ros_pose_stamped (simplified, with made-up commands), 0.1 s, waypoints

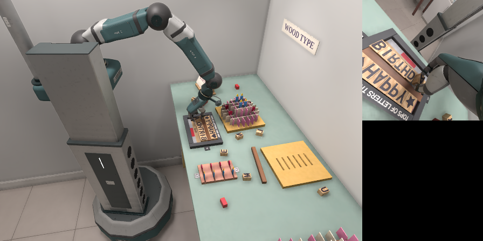R 66 -471 44, 17 -14 -97, -25 95 -18, 15, tips 14 26 124, 15 67 125, 7 45 63. Base. Camera -833 -525 824, 74 12 -66, 11 -99 -5
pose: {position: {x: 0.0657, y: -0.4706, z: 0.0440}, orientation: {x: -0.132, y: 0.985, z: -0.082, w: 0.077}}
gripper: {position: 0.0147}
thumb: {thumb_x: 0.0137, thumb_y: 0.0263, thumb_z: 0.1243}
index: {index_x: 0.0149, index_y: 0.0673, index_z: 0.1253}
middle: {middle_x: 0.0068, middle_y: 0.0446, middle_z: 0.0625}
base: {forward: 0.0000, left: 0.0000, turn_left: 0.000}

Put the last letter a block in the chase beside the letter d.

pose: {position: {x: 0.0639, y: -0.4720, z: 0.0316}, orientation: {x: -0.134, y: 0.984, z: -0.083, w: 0.077}}
gripper: {position: 0.0001}
thumb: {thumb_x: 0.0167, thumb_y: 0.0443, thumb_z: 0.1193}
index: {index_x: 0.0172, index_y: 0.0495, index_z: 0.1202}
middle: {middle_x: 0.0068, middle_y: 0.0447, middle_z: 0.0625}
base: {forward: 0.0002, left: 0.0000, turn_left: 0.000}
